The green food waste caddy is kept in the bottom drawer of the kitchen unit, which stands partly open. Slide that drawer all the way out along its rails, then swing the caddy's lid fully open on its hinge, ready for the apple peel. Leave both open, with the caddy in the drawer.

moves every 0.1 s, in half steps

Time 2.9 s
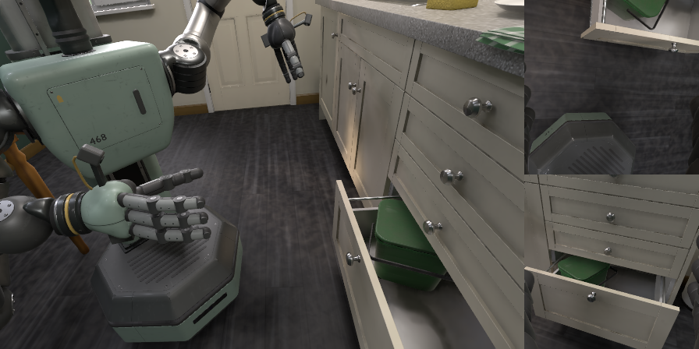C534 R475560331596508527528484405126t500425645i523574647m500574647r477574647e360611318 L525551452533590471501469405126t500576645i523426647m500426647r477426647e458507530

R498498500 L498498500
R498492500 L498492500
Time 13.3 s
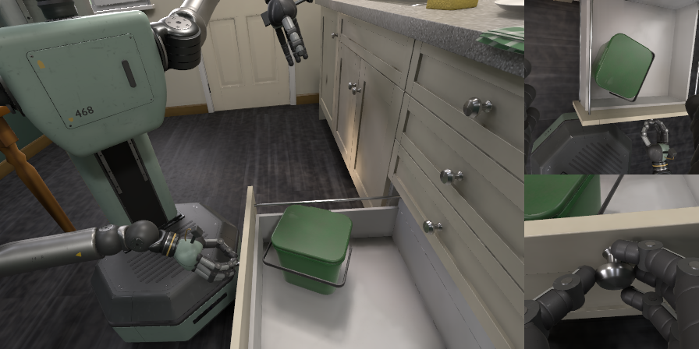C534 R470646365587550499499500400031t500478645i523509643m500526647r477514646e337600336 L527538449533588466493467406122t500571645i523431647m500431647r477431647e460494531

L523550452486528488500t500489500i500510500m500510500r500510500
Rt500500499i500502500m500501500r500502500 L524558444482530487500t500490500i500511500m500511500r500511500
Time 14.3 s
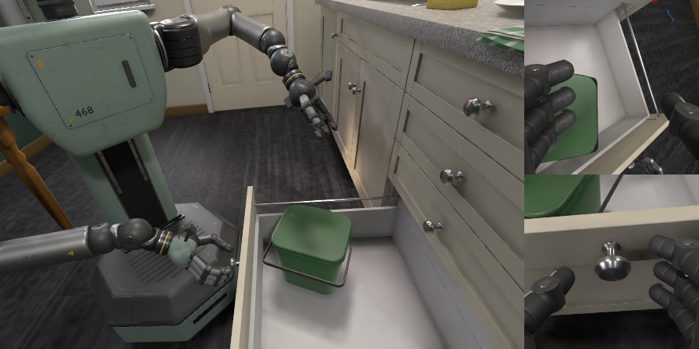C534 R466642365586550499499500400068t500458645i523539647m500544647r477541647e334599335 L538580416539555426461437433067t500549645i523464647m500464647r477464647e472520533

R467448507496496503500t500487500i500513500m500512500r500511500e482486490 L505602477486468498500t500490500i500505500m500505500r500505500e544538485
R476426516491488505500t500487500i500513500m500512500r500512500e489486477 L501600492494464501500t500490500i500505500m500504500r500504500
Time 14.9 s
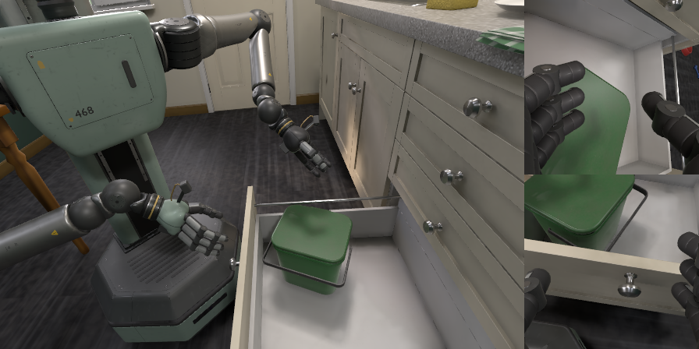C534 R466619373580560508521485403112t500437645i523562647m500566647r477561647e338597327 L539612416561558446492436423045t500534645i523471647m500471647r477471647e497525521

R577492541478474515500t500491500m500507500e627526499 L499590510511474506500t500498500e600536412
R585506542480474515500m500502500e633528525 L508582499507482503500t500498500i500498500e573544422
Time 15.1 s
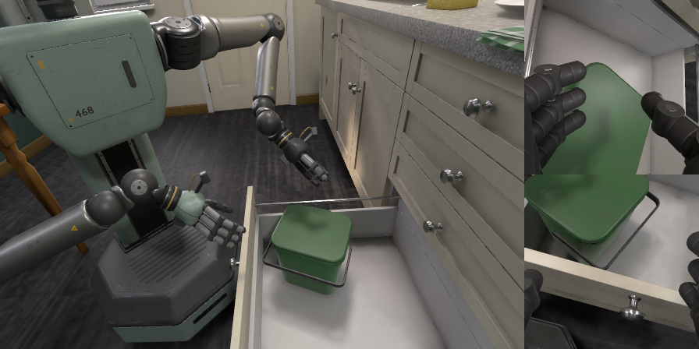C534 R476620377575565510531478407122t500432645i523567646m500571647r477567646e352600327 L539622417564561454500439421045t500534645i523471647m500471647r477471647e508529511

R587506542480472515500i500502500m500499500r500502500 L513572492m500499500r500499500
R585508540478472515500m500497500 L511554492i500499500
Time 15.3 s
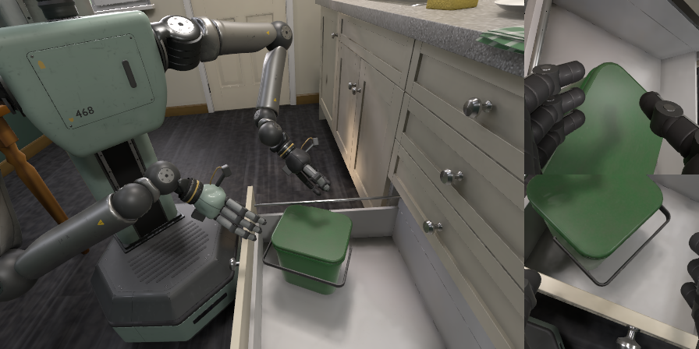C534 R486621381570570512541473413122t500431645i523568646m500570647r477568646e367603332 L541630416565561455502439421045t500532645i523470647m500470647r477470647e514534504

R583510542478474515500 L509532493500500500500
R583508544480474515500 L503516495
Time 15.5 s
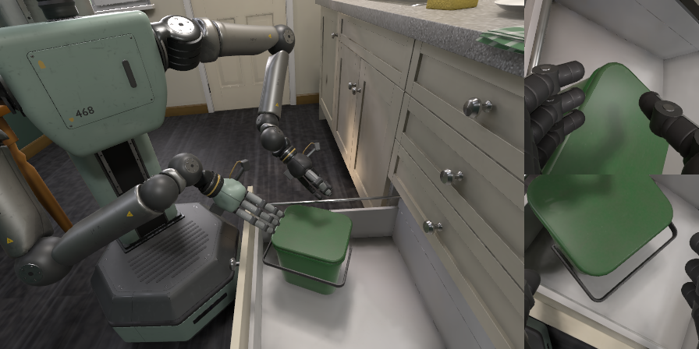C534 R495622386565575512551469420121t500430645i523568646m500568647r477568646e381604340 L542633415565561455502439421044t500532645i523470647m500470647r477470647e516537501

R581510542480472515500e620478561
R566528537484478513500
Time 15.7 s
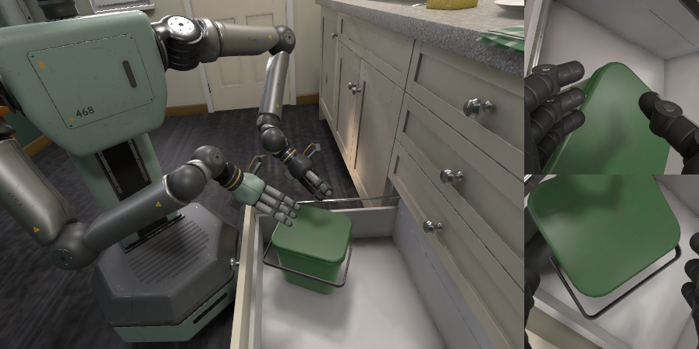C534 R504624390559579513561466428121t500430645i523568646m500568647r477568646e394602347 L542634415565561455502439421044t500532645i523470647m500470647r477470647e516537501

R551548527487484508500
R526566514493490505500
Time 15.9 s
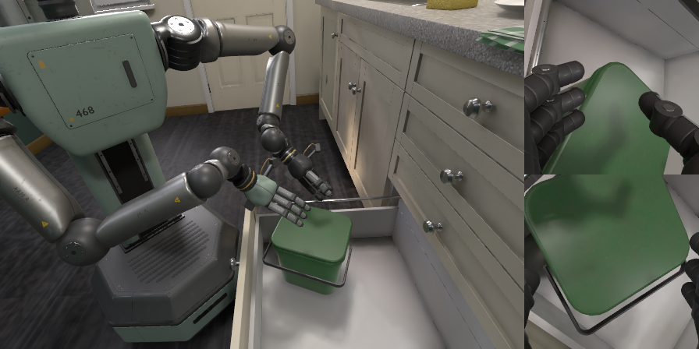C534 R508628393557581512565465432121t500430645i523568646m500568647r477568646e402599347 L542634415565561455502439421044t500532645i523470647m500470647r477470647e516537501

R507572503
R497562496
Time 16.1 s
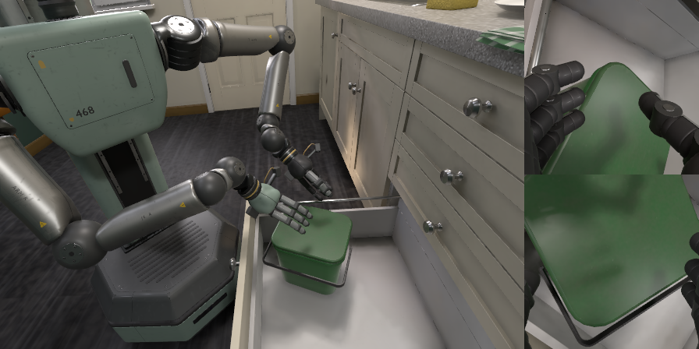C534 R509638393555582512566466433121t500430645i523568646m500568647r477568646e402597344 L542633415565561455502439421044t500532645i523470647m500470647r477470647e516537501

R497542496
R498520498 L498498500
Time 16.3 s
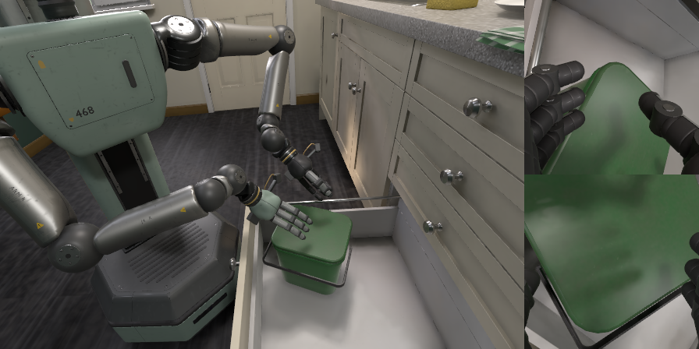C534 R509642393555582513566466433121t500430645i523568646m500568647r477568646e401597342 L542633415565561455502439421044t500532645i523470647m500470647r477470647e516537501

hold
hold
hold
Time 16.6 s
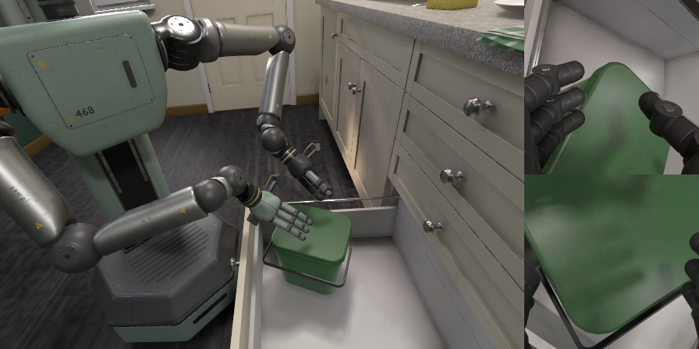C534 R509642393556582513566466433121t500430645i523568646m500568647r477568646e401597342 L542633415565561455502439421044t500532645i523470647m500470647r477470647e516537501

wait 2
L496496501
R498498500
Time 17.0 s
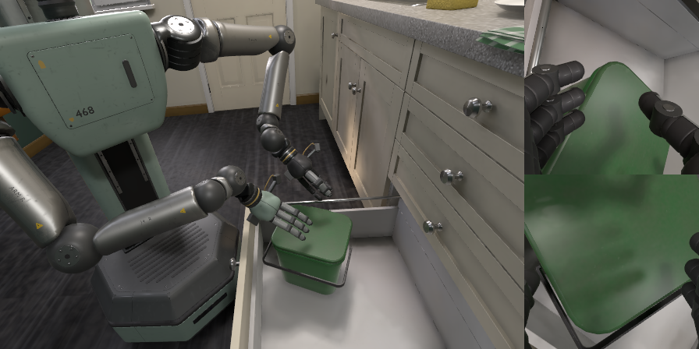C534 R509642393556582513566466433121t500430645i523568646m500568647r477568646e401597342 L542633415565561455502439421044t500532645i523470647m500470647r477470647e516537501

hold
hold
R497504494500496500500
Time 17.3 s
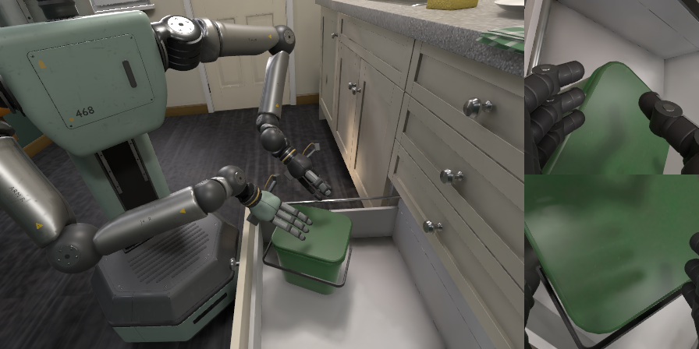C534 R509642393556582513566466433121t500430645i523568646m500568647r477568646e401597342 L542633415565561455502439421044t500532645i523470647m500470647r477470647e516537501

R496510488500492500500
R499518490500494498500e502494484
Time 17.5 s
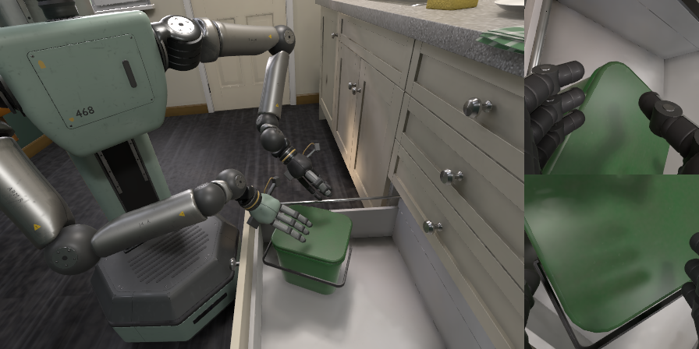C534 R509644392555582515568466435121t500430645i523568646m500568647r477568646e400597341 L542633415565561455502439421044t500532645i523470647m500470647r477470647e516537501

R501522494
R504524497
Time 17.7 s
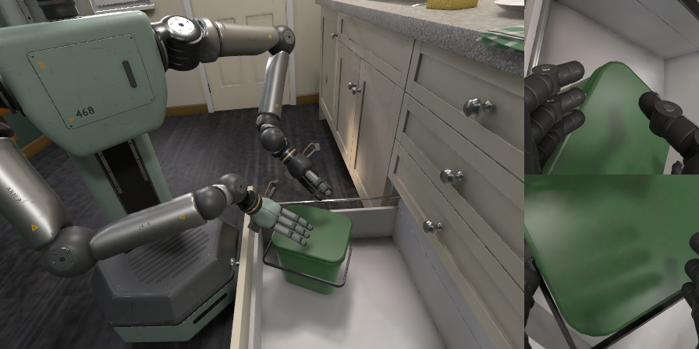C534 R509647391556582515568465436121t500430645i523568646m500568647r477568646e401597339 L542633415565561455502439421044t500532645i523470647m500470647r477470647e516537501

R506524499
R502522500498500498500
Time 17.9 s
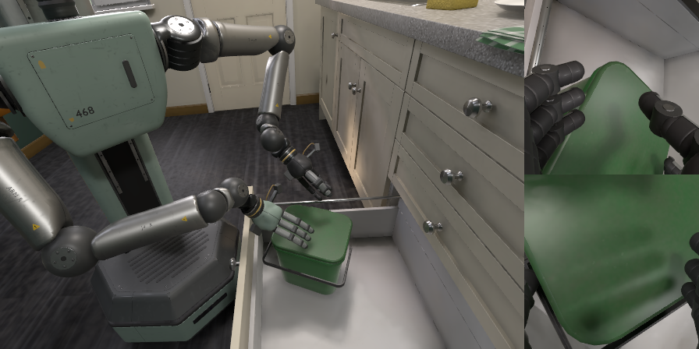C534 R510650391556582515568465436121t500430645i523568646m500568647r477568646e401596339 L542633415565561455502439421044t500532645i523470647m500470647r477470647e516537501

R500520500495500497500
R498516498
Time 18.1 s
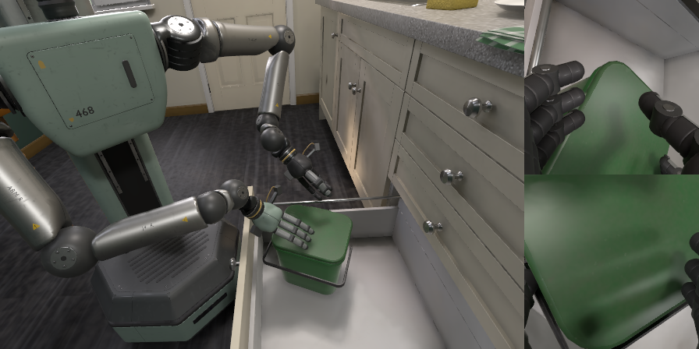C534 R510651391557581514568463436121t500430645i523568646m500568647r477568646e401596339 L542633415565561455502439421044t500532645i523470647m500470647r477470647e516537501

R497518496498500498500 L500500498
R498518488 L499506494
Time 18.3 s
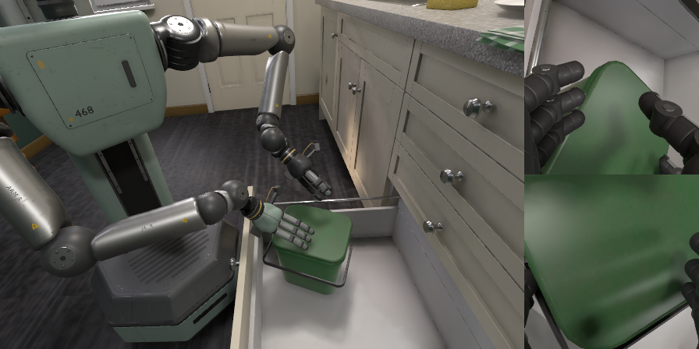C534 R510651391557581514568464436120t500430645i523568646m500568647r477568646e401596339 L542633415565561455502439421044t500532645i523470647m500470647r477470647e516537501

R497516480 L501510490500498500500
R498516470t500501500 L504514485
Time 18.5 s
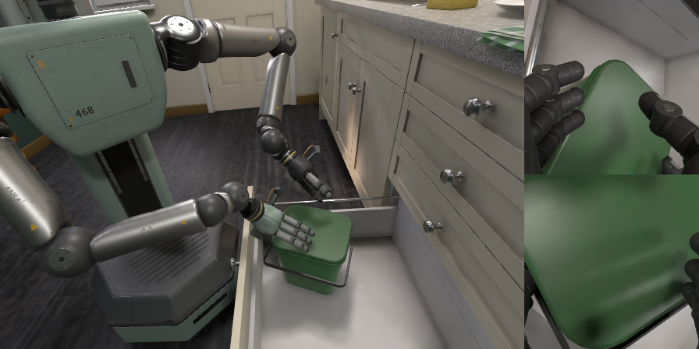C534 R510651389556581515568465436121t500429645i523568646m500568647r477568646e400596338 L542635413565561455503439421044t500532645i523470647m500470647r477470647e517538499

R495516464 L503518481
R495514466491500497500 L502516484502498500500
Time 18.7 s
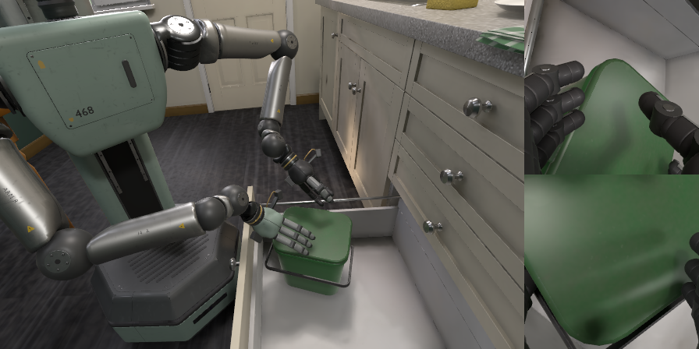C534 R510651386556581515568465436121t500429644i523568646m500568647r477568646e400596337 L542637411565561456503439421044t500532645i523470647m500470647r477470647e518540497

R496514474t500502501 L500510486
R498514484 L501504494
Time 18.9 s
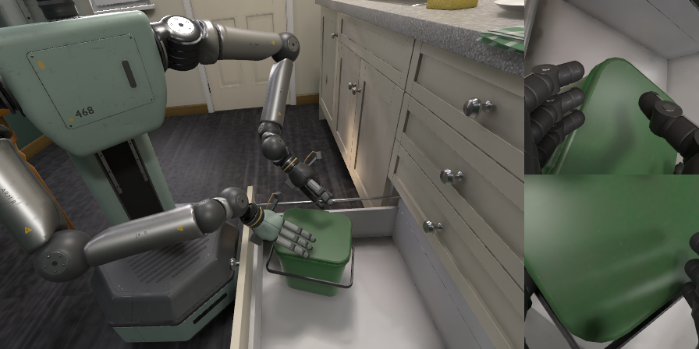C534 R510651384556581515568465436121t500429644i523568646m500568647r477568646e399596336 L543638410566562457504440420044t500532645i523470647m500470647r477470647e519542495

Rt500503502
hold
hold
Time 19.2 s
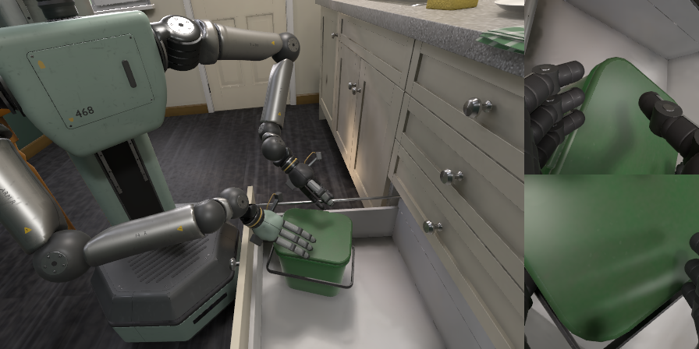C534 R510651384556581515568465436121t500429645i523568646m500568647r477568646e399596336 L543638410566562457504440420044t500532645i523470647m500470647r477470647e519542494

R495510493489500496500t500504502
R497506494487498492500
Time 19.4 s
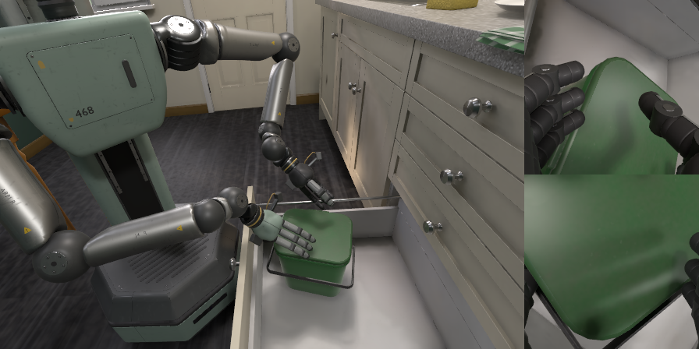C534 R510651384556581514568464436121t500430645i523568646m500568647r477568646e399596336 L543638410566562457504440420044t500532645i523470647m500470647r477470647e519542495

R503506504489486492500
R506508511493478495500e518484487
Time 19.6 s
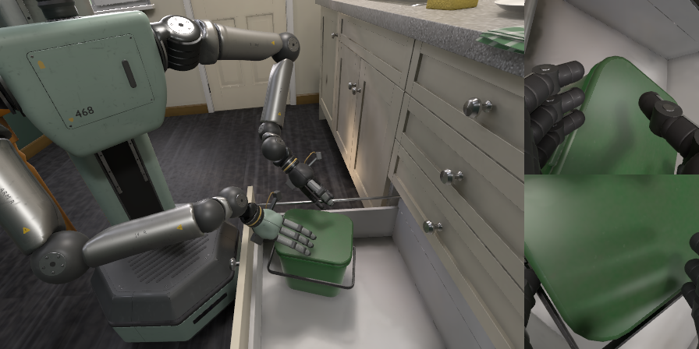C534 R510651385557580516571461441119t500431646i523568646m500568647r477568646e399595335 L543638410566562457504440420044t500532645i523470647m500470647r477470647e519542495

R505512509498484500500
R501516504501494504500t500501500
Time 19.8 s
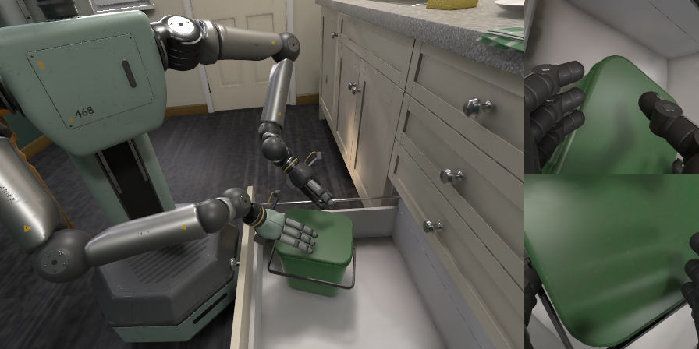C534 R511651386555581520575463444118t500433646i523568646m500568647r477568646e402594334 L543638410566562457504440420044t500532645i523470647m500470647r477470647e519542494

R498518500503500504500
R498518498500500502500
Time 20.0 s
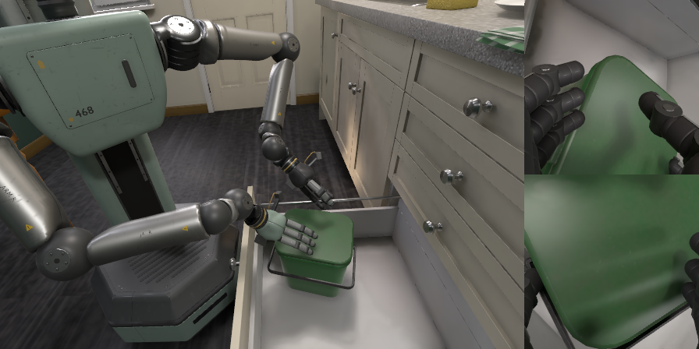C534 R511651386553582522575466444117t500434646i523568646m500568647r477568646e403594335 L543638410566562457504440420044t500532645i523470647m500470647r477470647e519542494

R497516494t500498499 L496498499502498498500
R496514488t500497499 L494498499504496497500
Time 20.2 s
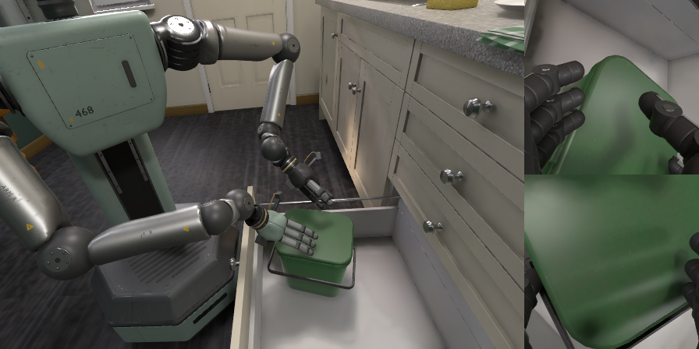C534 R511652386553582522576467444117t500433645i523568646m500568647r477569646e403593335 L542638410567561458504440420044t500532645i523470647m500470647r477470647e519542494

R497514480t500496499 L490498499506494497500
R496514474 L488496500505492495500
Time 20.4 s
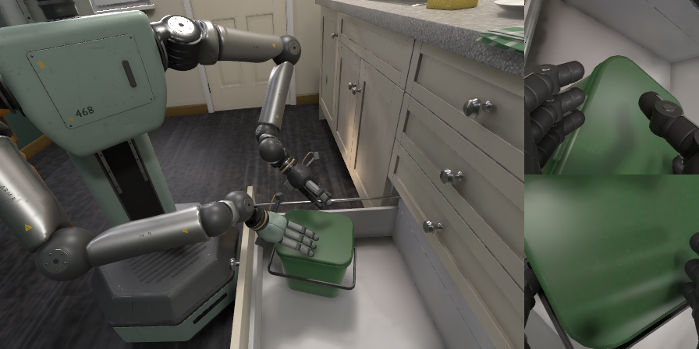C534 R511652384553582522576467444119t500432645i523568646m500568647r477569646e403593335 L541638410568562461505442419044t500532645i523470647m500470647r477470647e520544493

R494516477t500497500 L490498501506492497500
R493516483495500497500 L492498501506496497500
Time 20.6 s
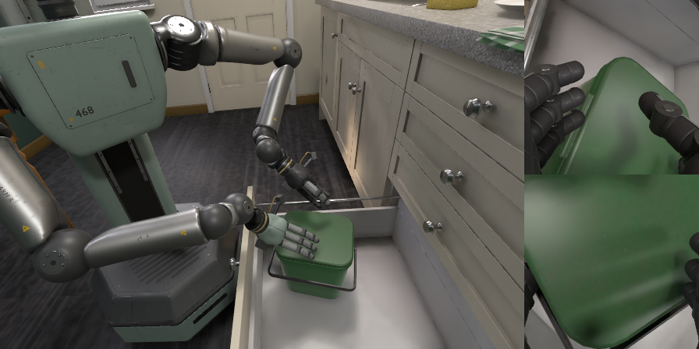C534 R511652382553582523575467443120t500430645i523568646m500568647r477569646e403593334 L540638411570562464507444418044t500532645i523470647m500470647r477470647e520546491

R494516487t500498500 L496498501502498498500
Rr500499501
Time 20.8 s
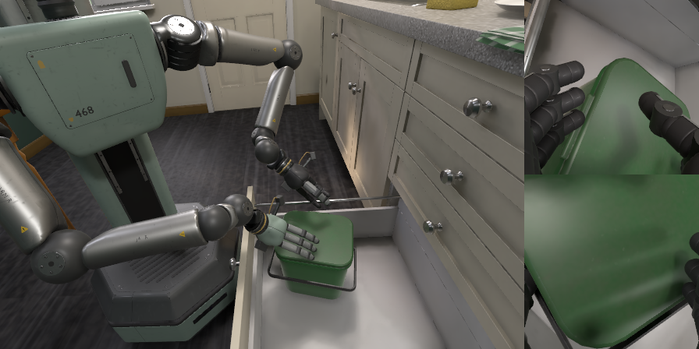C534 R511652382553581523575467443121t500429645i523568646m500568647r477569646e402593334 L540638411570561464507444417044t500532645i523470647m500470647r477470647e521547490

hold
hold
R493518495r500498500 L508512501
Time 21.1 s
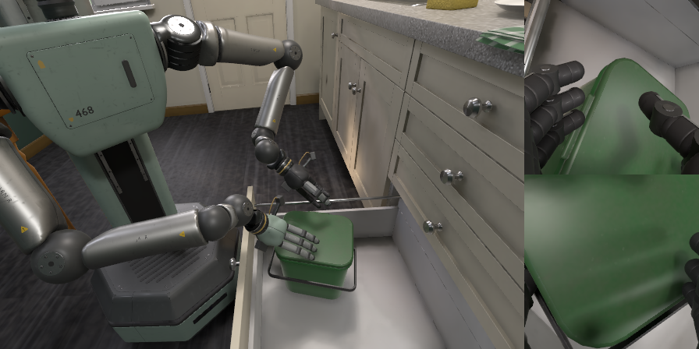C534 R511652382553581523575467443121t500429645i523568646m500568647r477569647e402593333 L540638411570561464507444417044t500532645i523470647m500470647r477470647e521547490

R493520497491500497500 L518526501
Rt500500501 L524528496
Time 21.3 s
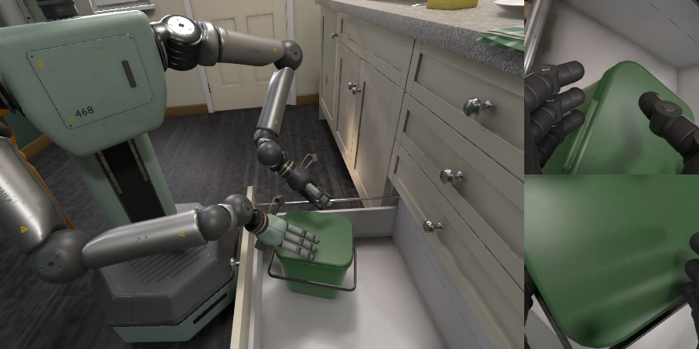C534 R511652382554581522575466443121t500429644i523568646m500568647r477568647e402593334 L542641411571561464507444417044t500532645i523470647m500470647r477470647e521547489

R495522497 L523524489
R496524499493500495500t500501501 L512520488
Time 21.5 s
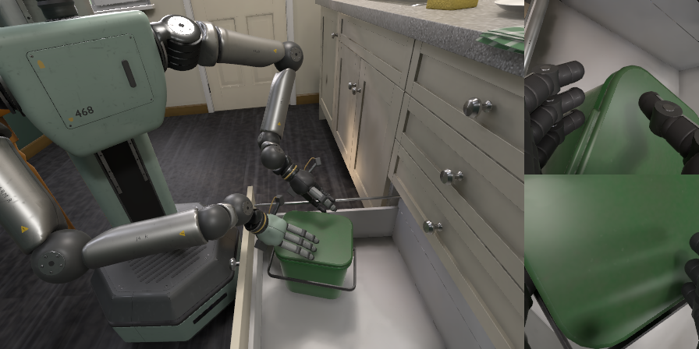C534 R511652382553582522575466443122t500429645i523568646m500568647r477568646e402593334 L545644409571561464507444418044t500532645i523470647m500470647r477470647e521548488

L502516490
R494526499491500495500t500502501 L496510488
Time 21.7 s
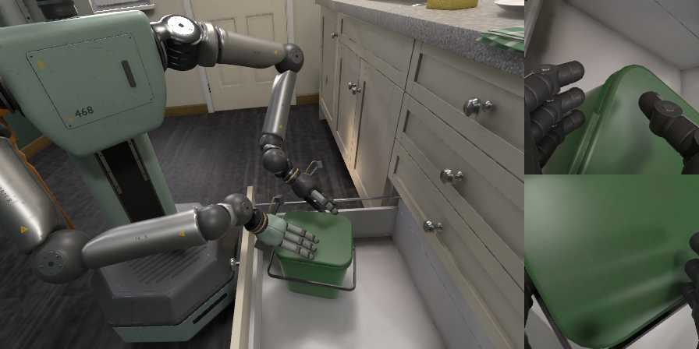C534 R511652382554581522575466443122t500429645i523568646m500568647r477568646e402593334 L545646408570561464507444417044t500532645i523470647m500470647r477470647e522549486

L496506488
R496526499t500502501 L496502488
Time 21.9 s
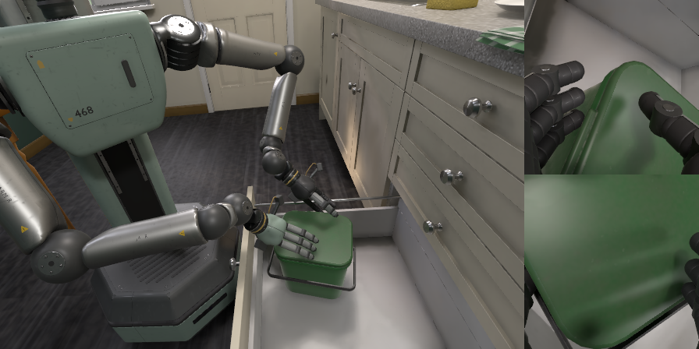C534 R511652382553582522575466444121t500429645i523568646m500568647r477568646e402593334 L545647407570561464507444417044t500532645i523470647m500470647r477470647e522550485

Rr500498501 L496500488
Rt500502501
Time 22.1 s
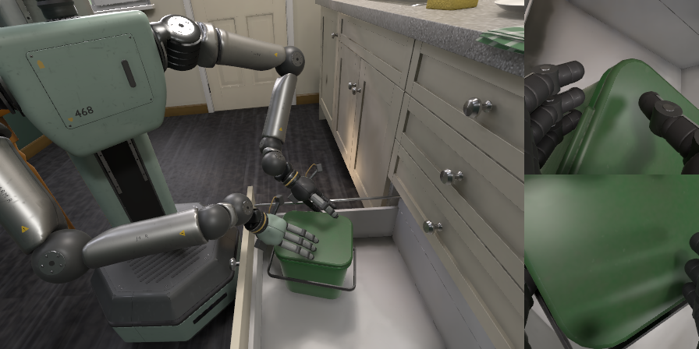C534 R511652382553582522575466444121t500430645i523568646m500568647r477569646e402593334 L545647406571561465507444417044t500532645i523470647m500470647r477468647e522551484

hold
R496526499 Lr500503500
Lr500504499
Rt500502501
R498528498 L497496496r500505499
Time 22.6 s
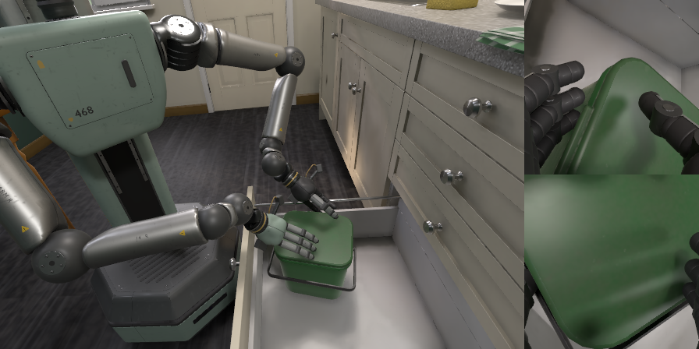C534 R511652382553582522575466444120t500430645i523568646m500568647r477569646e402593334 L545647406571561465507444417044t500532645i523470647m500470647r477467647e522551484

Rr500497502 L497494496r500506499
Rr500496502 L497492496
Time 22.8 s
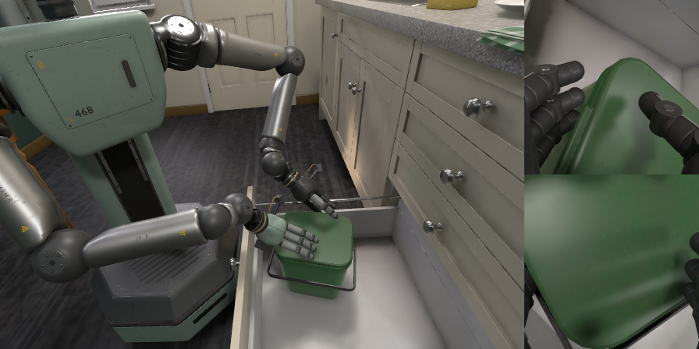C534 R511652382553582522575466444120t500430645i523568646m500568647r477569646e402593334 L545647406571561465507444417044t500532645i523470647m500470647r477467647e522551484

R496528499 L497488496r500507499
L497484496r500508499
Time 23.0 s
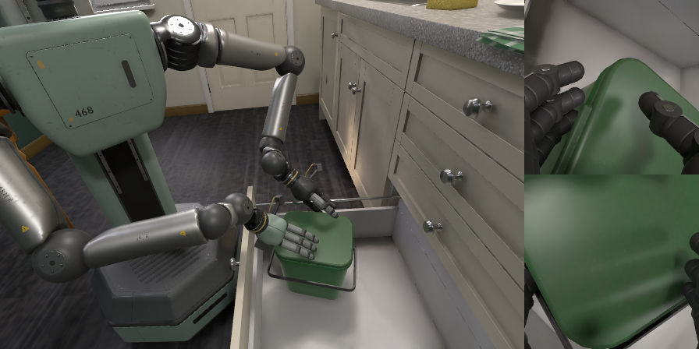C534 R511652382553582522575466444120t500430645i523568646m500568647r477569647e402593334 L544646406571561465507444417044t500532645i523470647m500470647r477467647e522550484

L498482498r500509499
L498480498r500510498
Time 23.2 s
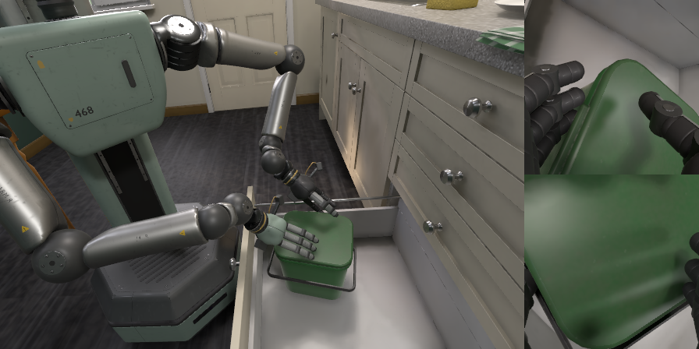C534 R511652382553582522575466444120t500430645i523568646m500568647r477569647e402593334 L544645406570562465507444417044t500532645i523470647m500470647r477466647e522550485

Rr500495501 L499476496r500511498
L498484498r500510498
